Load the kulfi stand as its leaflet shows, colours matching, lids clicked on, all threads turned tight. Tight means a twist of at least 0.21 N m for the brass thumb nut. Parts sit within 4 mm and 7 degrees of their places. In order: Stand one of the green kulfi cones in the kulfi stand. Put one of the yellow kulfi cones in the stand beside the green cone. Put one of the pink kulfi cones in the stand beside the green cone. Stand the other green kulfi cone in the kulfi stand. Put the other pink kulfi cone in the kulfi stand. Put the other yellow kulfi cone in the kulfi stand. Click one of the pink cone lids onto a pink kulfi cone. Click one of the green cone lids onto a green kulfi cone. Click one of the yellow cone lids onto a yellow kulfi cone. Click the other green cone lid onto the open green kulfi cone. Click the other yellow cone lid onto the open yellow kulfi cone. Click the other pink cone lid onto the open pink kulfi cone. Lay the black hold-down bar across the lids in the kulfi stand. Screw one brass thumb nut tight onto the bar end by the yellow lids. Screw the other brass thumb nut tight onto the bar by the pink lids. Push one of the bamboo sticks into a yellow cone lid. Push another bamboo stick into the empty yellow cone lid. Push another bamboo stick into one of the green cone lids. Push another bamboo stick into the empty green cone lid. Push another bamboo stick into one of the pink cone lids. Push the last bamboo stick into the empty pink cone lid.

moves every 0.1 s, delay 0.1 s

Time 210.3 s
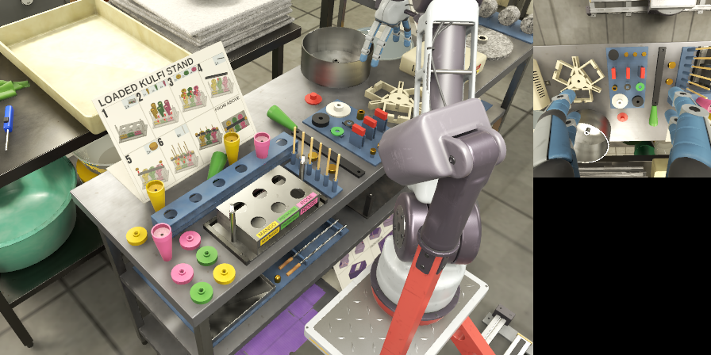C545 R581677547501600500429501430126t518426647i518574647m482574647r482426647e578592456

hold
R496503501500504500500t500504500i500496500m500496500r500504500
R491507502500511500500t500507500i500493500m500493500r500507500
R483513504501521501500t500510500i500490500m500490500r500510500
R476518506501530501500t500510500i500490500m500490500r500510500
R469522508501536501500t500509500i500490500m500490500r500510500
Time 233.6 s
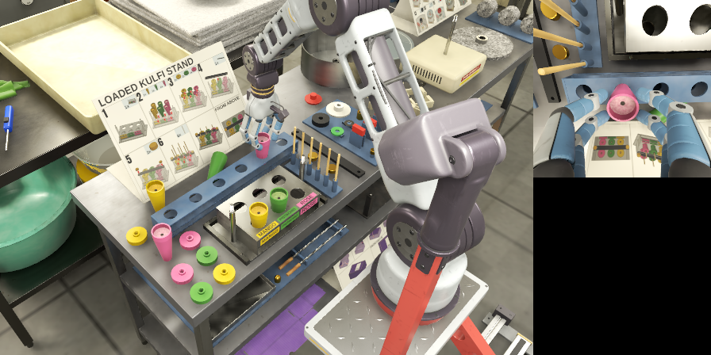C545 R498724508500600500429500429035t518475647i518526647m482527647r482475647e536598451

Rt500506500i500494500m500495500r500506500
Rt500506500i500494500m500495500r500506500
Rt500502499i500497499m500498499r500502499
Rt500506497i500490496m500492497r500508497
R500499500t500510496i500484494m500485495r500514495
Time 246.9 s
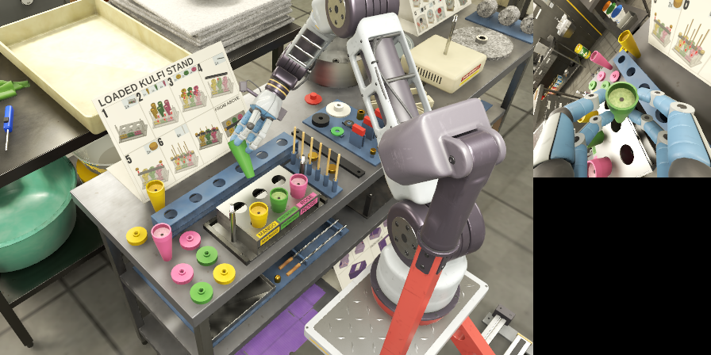C545 R487710485449559437467554577038t518473646i518528646m482517646r482480646e545606464

R509492487507481514500i502474491m502479490r502521491
R508492486507481514500i502474491m502479490r502521491
R508491487506481513500i502474491m502479490r502521491
R508491487506481513500i502474491m502479490r502521491
R508492487506481513500i502474491m502479490r502521491
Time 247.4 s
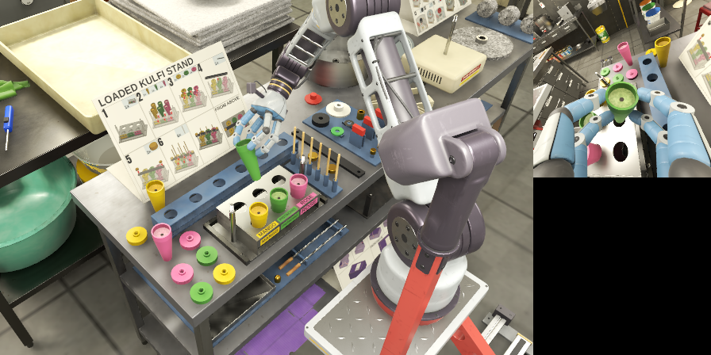C545 R492706478458555428431533565038t518473646i518528646m482517646r482480646e544605462

R508493485506481513500i502474491m502479490r502521491
R508495486507481513500i502474491m502479490r502521491
R508500487507481514500i502474491m502479490r502521491
R507507489506481513500i502474491m502479490r502521491
R504512492505483512500i502474491m502479490r502521491
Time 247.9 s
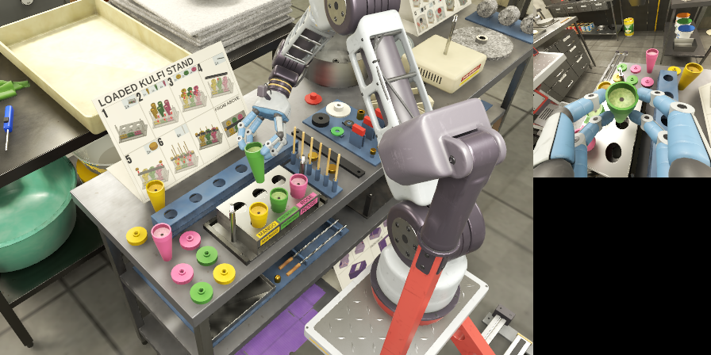C545 R496703472470555422410509542038t518473646i518528646m482517646r482480646e543603460

R502513496505485510500i502474491m502479490r502521491
R501509499503491506500i502474491m502479490r502521491
R500503500501496502500i502474491m502479490r502521492
Ri502474491m502479490r502521492
Ri502474491m502479490r502521491
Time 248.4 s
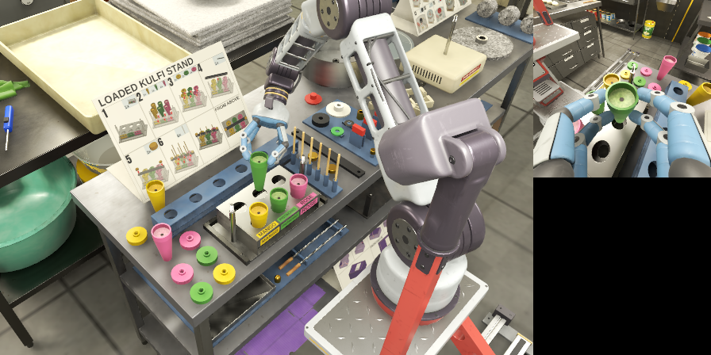C545 R497708469479556420403494522038t518473646i518528646m482517646r482480646e540606461

R500501500i502474491m502479490r502521491
R501505500501500500500i502474491m502479490r502521491
R501511500502500501500i502474491m502479490r502521492
R501517500i502474491m502479490r502521492
R501522500i502474491m502479490r502521491
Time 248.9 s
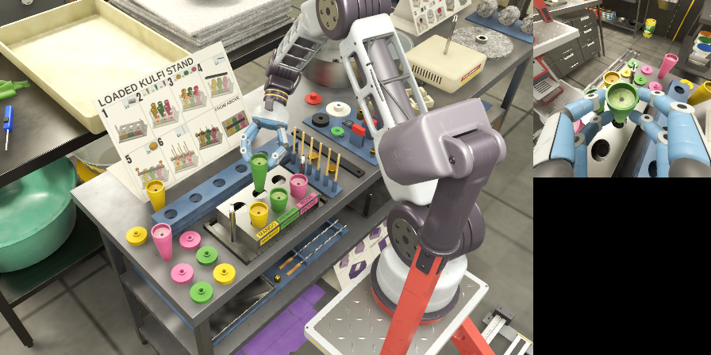C545 R498710469478557421403493521038t518473646i518528646m482517646r482480646e540606462

R501525500i502474491m502479490r502521491
R500524500i502474491m502479490r502521491
R500522500i502474491m502479490r502521492
R500519499t500513496i502480494m502484493r502516494
R500514500t500505499i501493499m501494498r501505498
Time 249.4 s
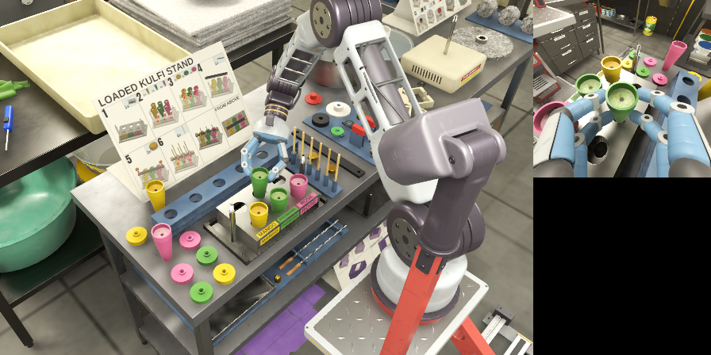C545 R498723469478557421403492521038t518473646i518528646m482517646r482480646e537615467

R500509500t500499500i500500501m500501500r500499500
R500504500i500501500
Rt500499500m500502500r500499500
Ri500500499m500502500r500498500
Rt500497500i500502500m500504500r500496500
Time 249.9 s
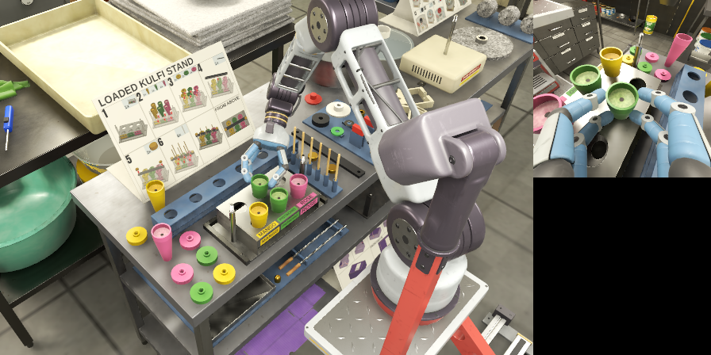C545 R498727469478557421403492521043t518471647i518530647m482518646r482479646e537616468

Rt500493500i500507500m500509500r500491500
Rm500511500r500490500
Rt500497500i500504500m500511500
Rt500501500i500501500
Rt500502500i500498500
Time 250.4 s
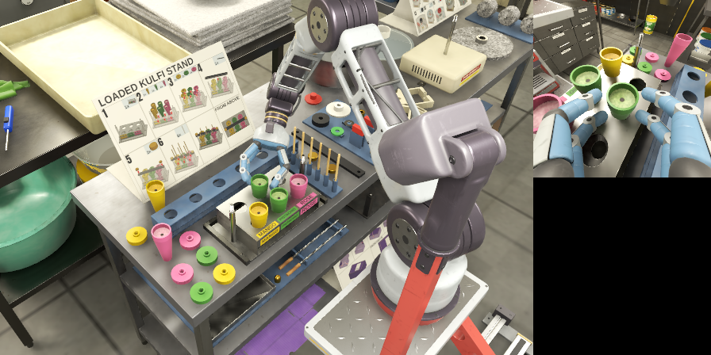C545 R498727469478557421403492521055t518465647i518536647m482530647r482468646e537616468

R500498502t500502500
R501496504i500498500
R502492507
R503488509i500499500
R504486511
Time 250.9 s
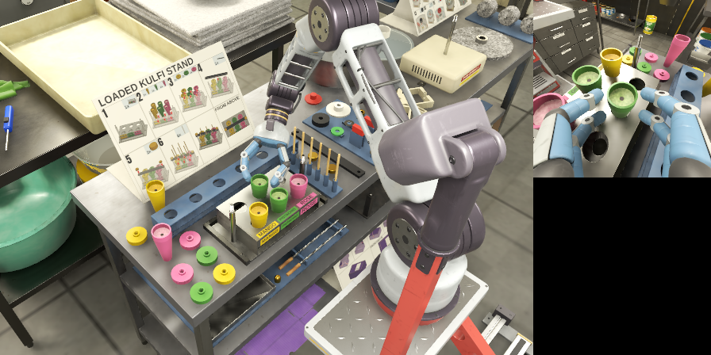C545 R498724471478557421403492521051t518467647i518534647m482533647r482467646e538615468

R504486512
R503488510
R502491507
hold
hold
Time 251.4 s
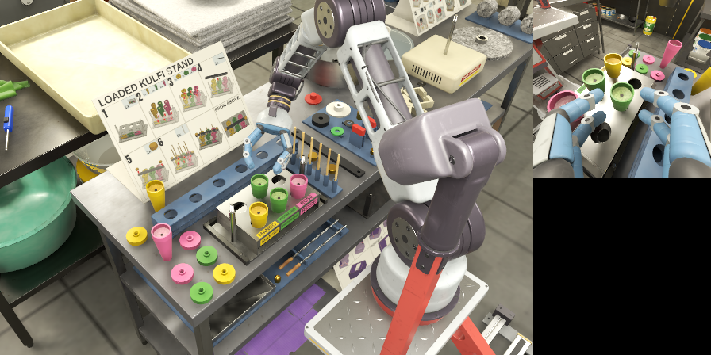C545 R500718476478557421403492521051t518467647i518534647m482533647r482467646e540614468

R500500500
hold
R500498500501500500500t500502500i500498500m500498500r500501500
R499490499503498500500t500503500i500496500m500496500r500503500
R496480497507494501500t500508498i500488497m500488497r500512498
R487474490511490502500t500501500i500498500m500498500r500501500
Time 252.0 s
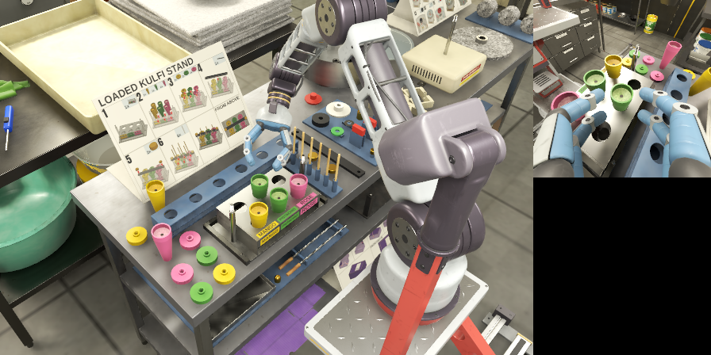C545 R499714476481561423402491518043t518470646i518529646m482528646r482471646e540609465

R477473481514487503500i500502501m500503501
R467482472516485503500
R460494466517484503500
R456502463518484503500i500501500m500501500
R456504463518484503500
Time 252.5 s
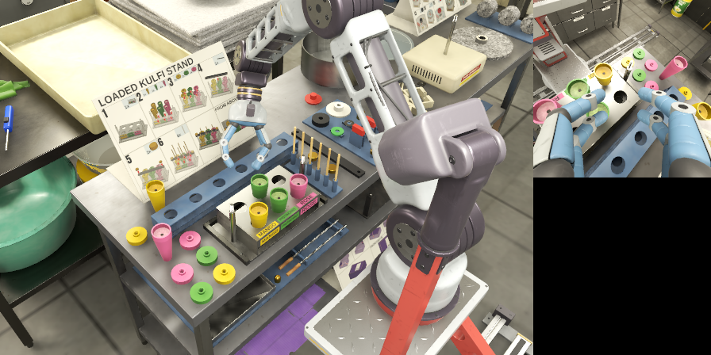C545 R485708464494578438402485491045t518470647i518531647m482531647r482470646e533598449

R456504463518484504500
R456505463518484504500
R457505462518484504500
R457505462518484504500
R457505462518484504500
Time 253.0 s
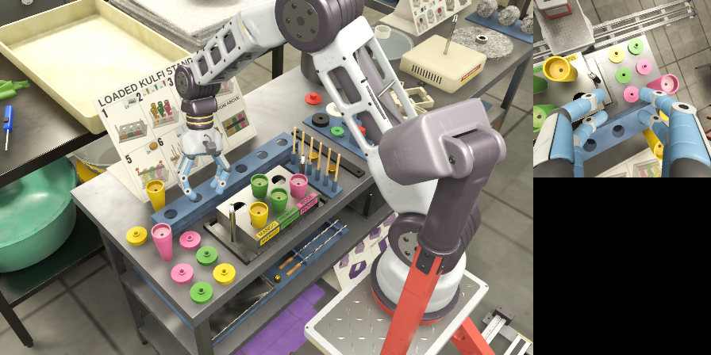C545 R463711445502594465411486458045t518469647i518531647m482531647r482470646e521591428

R458505463518484504500
R460506466517485503500
R466507470515486503500
R477511479512489503500
R489513489508493502500
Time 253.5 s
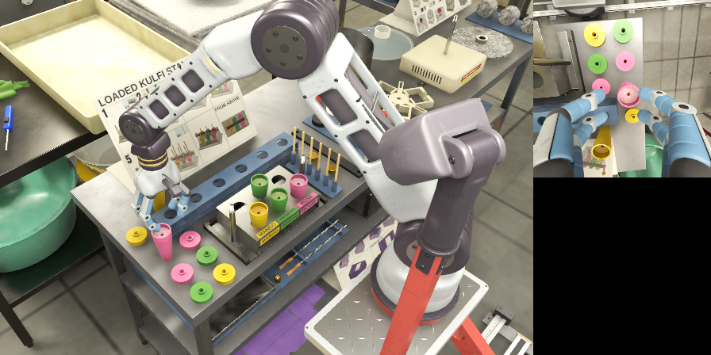C545 R442715427501600496428498431045t518469647i518531647m482531647r482470646e510592408

R496510496504497501500
hold
hold
hold
R500507501
R500515502
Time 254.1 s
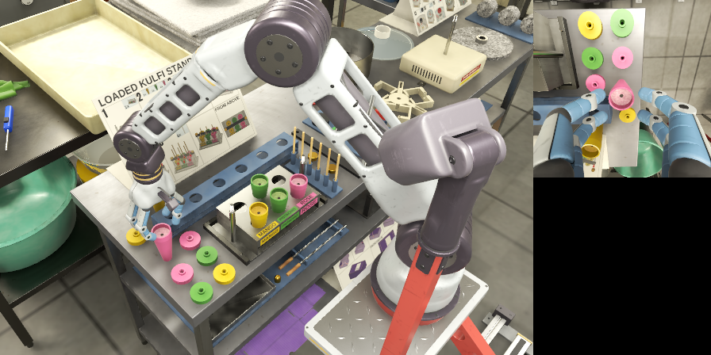C545 R441718426500600500429500429045t518469647i518531647m482531647r482470646e509593407

R500519502
R501517501t500502500i500498500m500498500r500501501
R500512500t500505500i500494500m500495500r500504501
R500506500m500495500
R500502500t500505500i500494500m500495500r500506500
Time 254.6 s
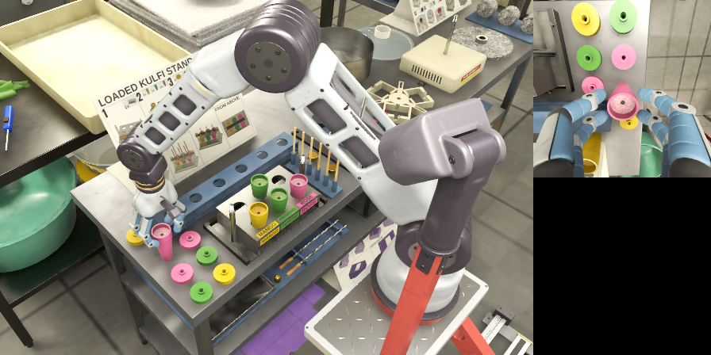C545 R441725427500600500429500429039t518473647i518528647m482528647r482471647e505596409

Rt500505500i500494500m500495500r500506500
Rt500505500i500494500m500495500r500506500
Rt500505500i500494500m500495500r500506500
Rt500501500i500499500m500494500r500501500
Rt500503499i500494498m500495498r500506498
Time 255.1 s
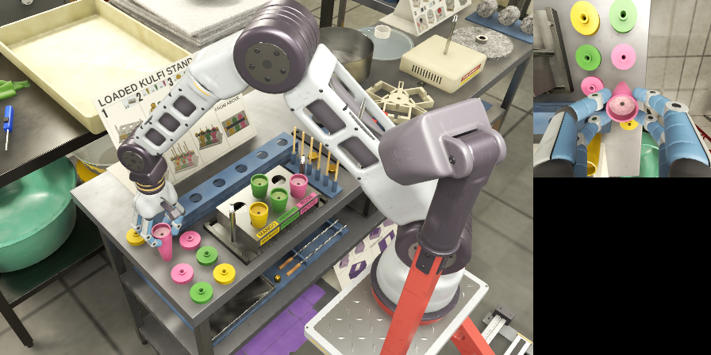C545 R441726427500600500429500429028t518478647i518523648m482522647r482477648e505596409

R500499500t500508497i500487495m500489496r500512496
R501491500t500511496i500483494m500486494r500517494
R503482502t500508497i500487496m500489496r500513495
R512477509m500490497
R522476517t500508498m500489497r500513496
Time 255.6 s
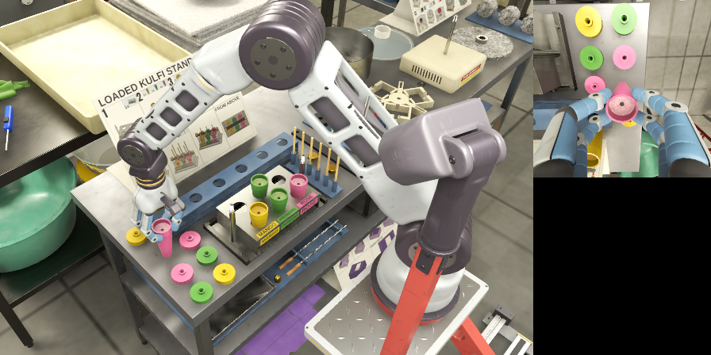C545 R443720428500600500429500429025t519479646i518521647m482521646r482479646e509593409

R533475525t500509497i500485495m500487496r500515495
R539476529t500510496i500484494m500485495r500516494
R542476531t499511496i500483494r500517494
R541476531
R541476531
